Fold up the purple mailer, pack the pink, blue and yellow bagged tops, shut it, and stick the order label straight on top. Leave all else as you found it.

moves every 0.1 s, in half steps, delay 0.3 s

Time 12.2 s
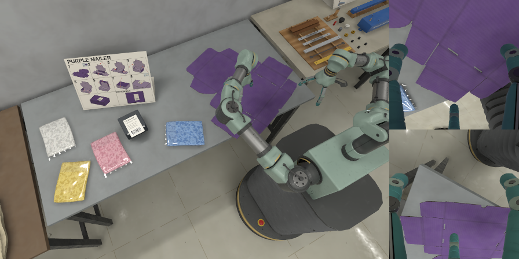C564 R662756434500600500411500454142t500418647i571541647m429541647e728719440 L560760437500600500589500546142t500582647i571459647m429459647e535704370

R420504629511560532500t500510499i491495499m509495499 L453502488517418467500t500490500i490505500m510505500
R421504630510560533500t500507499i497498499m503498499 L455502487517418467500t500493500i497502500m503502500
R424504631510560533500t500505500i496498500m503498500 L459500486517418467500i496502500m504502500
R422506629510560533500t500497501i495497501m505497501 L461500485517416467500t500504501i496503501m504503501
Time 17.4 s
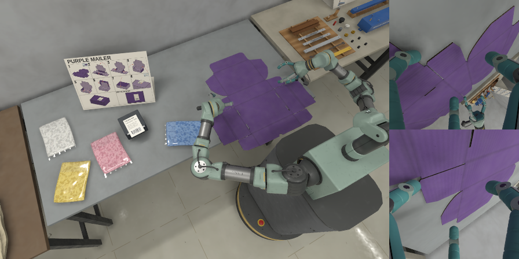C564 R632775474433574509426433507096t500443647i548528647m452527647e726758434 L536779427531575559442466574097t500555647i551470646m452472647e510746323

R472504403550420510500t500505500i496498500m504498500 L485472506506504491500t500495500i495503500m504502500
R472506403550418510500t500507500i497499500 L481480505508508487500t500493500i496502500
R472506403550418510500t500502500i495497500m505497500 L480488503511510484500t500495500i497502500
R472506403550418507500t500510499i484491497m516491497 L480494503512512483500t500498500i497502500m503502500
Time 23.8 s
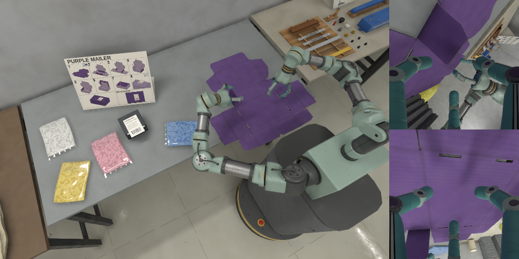C564 R617774447478593469500468405072t500456646i538522647m461522646e697735446 L555761423568558545474461588073t500545647i539478647m462478646e510744328

R554476557455560517500 L642534462491520522500
R554476557455560517500 L648538470490520520500
R554480557456562518500 L648540470492518519500
R551490564456560518500 L647540472492518519500
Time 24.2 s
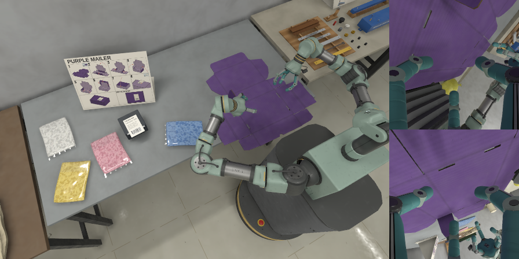C564 R626770457455578457472441424072t500456646i538522647m461522646e710741444 L575764410562571532493464593073t500545647i539478647m462478646e510741329

R546502571455560517500 L644540471492518519500
R540516580455560517500 L635542473493516518500
R537526585455560517500 L619546475494514515500
R534534585456560518500 L580548482497510510500
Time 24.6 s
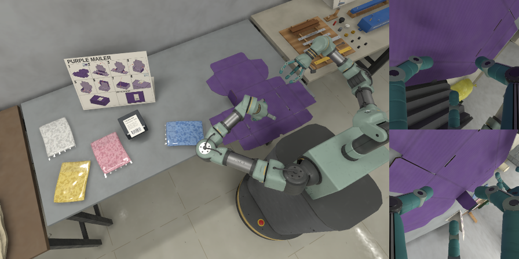C564 R635767469431559459456420458072t500456646i538522647m461522646e719748440 L602772404556580521508470595073t500545647i539478647m462478646e518742348

R525536576459556516500 L542548489
R506538548471540512500 L511548494500502503500
R484536515486522505500 L502544496
R463526488 L499528498
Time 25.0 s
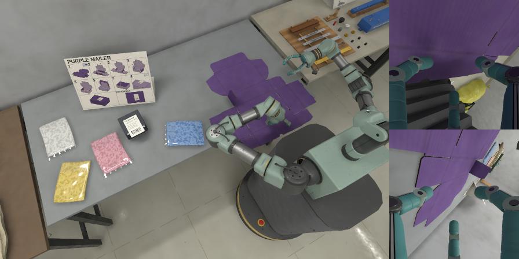C564 R641773485413541474457410499072t500456646i538522647m461522646e722756436 L618781401551585515516473595073t500545647i539478647m462478646e527746361

R451512475500502500500
R443500468 Li504497501
R443496468e475524497 L499496498i504497501
R460496477 L499474498i505497501
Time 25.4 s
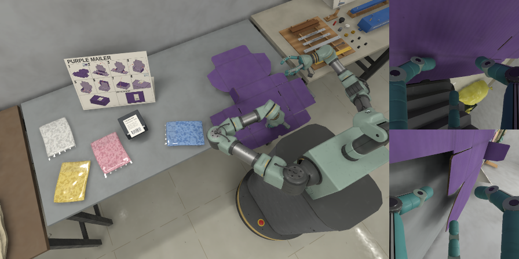C564 R636778486409538480460409509072t500456646i538522647m461522646e721761434 L619787401550585515517474595070t500545647i536480646m462478646e528749361

L494450502498496501500
L471448525491482512500i506496501
L446464548484464522500i503498500
L426486568476452531500i499501500
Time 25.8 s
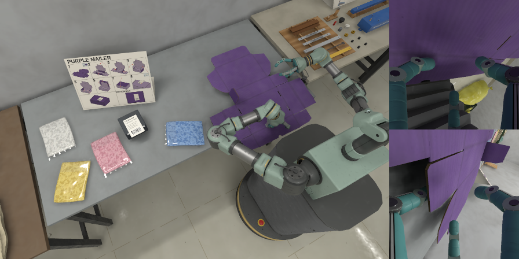C564 R628778482409538480460409509073t500455646i538522647m461522646e718764434 L618783401550585515517474595072t500545647i538478647m462478646e528747361

L418498577474446535500
Rt500501501 L413504581472444539500
L415506580473442541500
R499496496 L418510577475446539500
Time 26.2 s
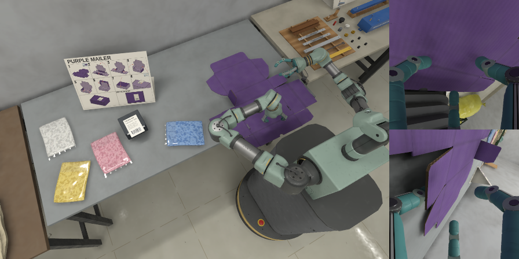C564 R628778482409538480460409509073t500455646i538522647m461522646e718764434 L607780412532594513494488599074t500545647i539477647m462478646e530735367

L426518568478452534500
L449528546485466524500
R496492495t500502499 L473538521
R484468485502498503500 L492542503
